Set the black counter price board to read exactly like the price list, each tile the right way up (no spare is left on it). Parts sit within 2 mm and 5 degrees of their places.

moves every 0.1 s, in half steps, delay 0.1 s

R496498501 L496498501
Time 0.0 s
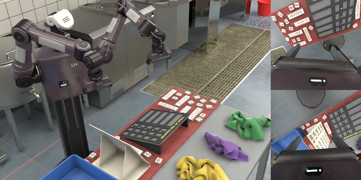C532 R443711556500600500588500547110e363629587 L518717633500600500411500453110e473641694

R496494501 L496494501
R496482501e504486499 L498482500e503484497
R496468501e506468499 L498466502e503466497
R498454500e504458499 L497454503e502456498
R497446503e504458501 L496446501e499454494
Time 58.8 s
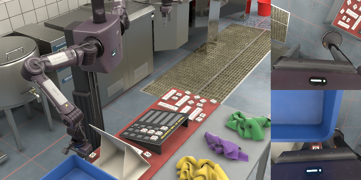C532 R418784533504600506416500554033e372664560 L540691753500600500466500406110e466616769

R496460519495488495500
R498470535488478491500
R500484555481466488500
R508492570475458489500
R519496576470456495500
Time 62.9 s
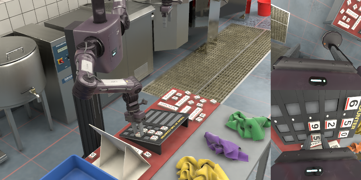C532 R487774568516594469575468442033e432677539 L540691753500600500466500406110e466616769

R502506500518496500500
hold
R500502500
hold
R500502500502500500500
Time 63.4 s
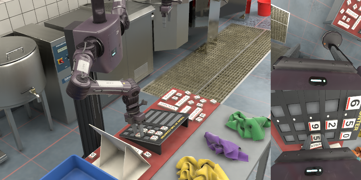C532 R487775568516596478576474440033e426677539 L540691753500600500466500406110e466616769

hold
hold
R498500500
hold
hold
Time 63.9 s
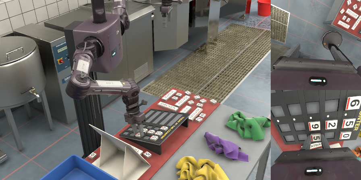C532 R487775568516596479576474440033e425677539 L540691753500600500466500406110e466616769

hold
R498498500
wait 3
R498500500500500500510
R498500500500500500505
hold
hold
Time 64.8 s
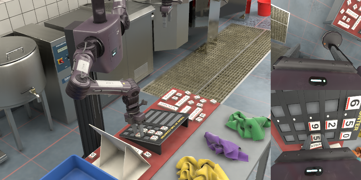C532 R488775568516597479576475440034e425677539 L540691754500600500466500406110e466616769

hold
R496492501
R495482503500500500508
R485478506502504498500
R466478506506510492500
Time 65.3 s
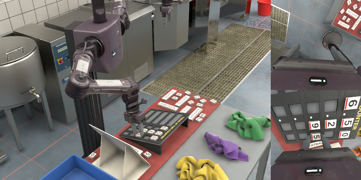C532 R487773569516597480576475440038e424676539 L540691753500600500466500406110e466616769

R446488504513520487500
R427506504520528481500
R413520508524536480500
R410524508526540478500e342476579
R410524512526542478500
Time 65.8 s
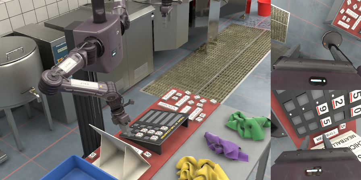C532 R466774570528596492550478416046e385672550 L540691753500600500466500406110e466616769

R411520514526544478500
R411512506522548479500e404456608
R413504495516552480500e430446598
R419498478510552481500e470434564
R426494455507552484500e497432531
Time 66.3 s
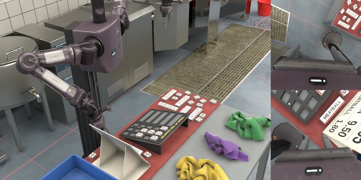C532 R445777570541591494508489401046e363662572 L540691754500600500466500406110e466616769

R437492441505552487500e509446512
R444494433503550487500e511462504
R456496432503546487500e511476495
R468496431504542489500e518484481
R480502439504534491500e517496476
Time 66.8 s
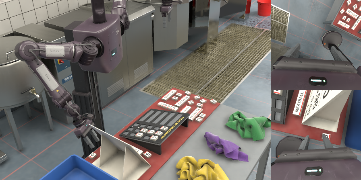C532 R430775553546586477461496408046e364648576 L540691753500600500466500406110e466616769

R489512451505526495500
R497518468503516497500
R499520488
R498514498498502500500
hold
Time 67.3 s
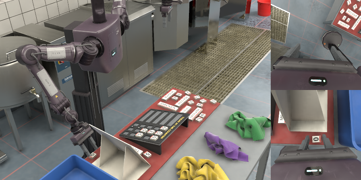C532 R428779543545585472446500416046e367651570 L540691753500600500466500406110e466616769

hold
R500500502
R498508500500502500500
R498518500500504500500
R498522500
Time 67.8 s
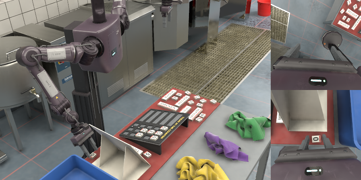C532 R428781543544585471445500416046e367652569 L540691753500600500466500406110e466616769

R498520498500502500478
R498510500
R498502502
hold
hold
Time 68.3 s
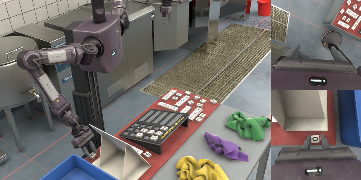C532 R428784543544585470444500417033e368655567 L540691753500600500466500406110e466616769

hold
R498498500
R498488500
R498474502e489482523
R499464513500504498500e486472530
R500460525500512500500e500464518
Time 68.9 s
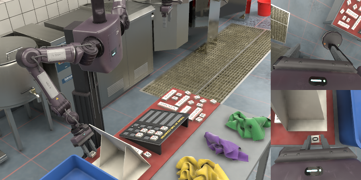C532 R428781543544585470444500417033e367653569 L540691753500600500466500406110e466616769

R508470543503524503500e515470494
R522486559508534506500e526488471
R540498559513538511500
R553506552516538517500
R550504540514534515500
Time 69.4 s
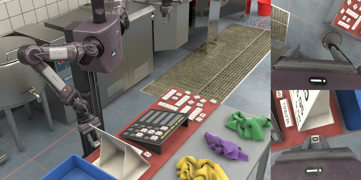C532 R434776557528590466423500436033e371649566 L540691754500600500466500406110e466616769

R541502528507528511500
R536502524504524509500
R536500523504524507500
R535498517501526506500
R534498513499528504500
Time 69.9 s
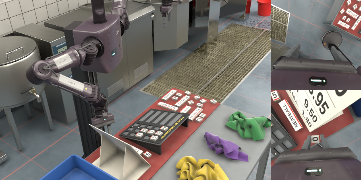C532 R446776565512594467409496458033e381664553 L540691753500600500466500406110e466616769

R533498511498528502500
R531498509498528502500
R528498506496530501500
R525498502496530499500e603522483
R526498504498528498500e598500490
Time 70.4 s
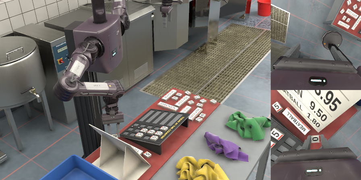C532 R455776567502593463402495483033e411679540 L540691753500600500466500406110e466616769

R527498500498528498500e599478494
R529494502495534497500e613464503
R532486505488544492500e643452516
R533478509481550490500e661444539
R532474515476552487500e660442562
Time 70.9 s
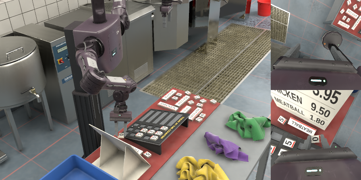C532 R464774568493590458401500517033e442672541 L540691753500600500466500406110e466616769

R528470524474548483500e650446583
R527472529471546482500e636458600
R527478529471542482500e615470609
R528494524476534483500e585486595
R525512513483524488500e555502571
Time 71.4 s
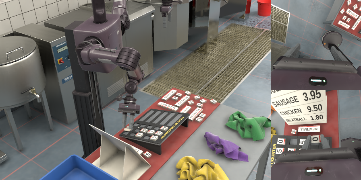C532 R473767575485579440419525553033e480660565 L540692754500600500466500406110e465616769

R517524504490514494500e536506549
R508522498e522502532
R502516498e509502514
R498508498
hold
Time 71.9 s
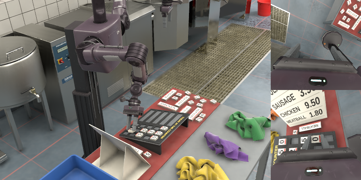C532 R476772576483576437425532558033e489660578 L540692754500600500466500406110e465616769

hold
hold
R499510496500500498500
R501518494
R501516494
R501512496
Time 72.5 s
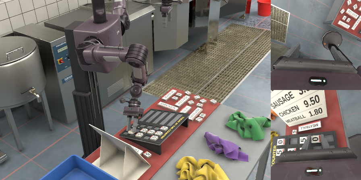C532 R477774575484576437425532558033e490662578 L540692754500600500466500406110e465617769

R498508502502500500500
R497504505506500499500
R500506502514498499500
R502508498518496500500
R502506500514496499500
